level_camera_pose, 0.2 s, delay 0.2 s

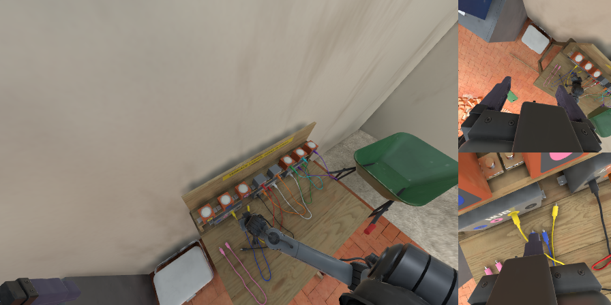R 82 873 224, -15 92 37, 93 0 37, 0. L -265 302 -67, 0 100 1, 53 0 85, 94. Base. Camera 955, 0 79 62, 100 0 0
R521718306485592537593500537000 L434576233500600501553500585094 B500500500

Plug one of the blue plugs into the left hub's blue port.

R513728300485592537593500538000
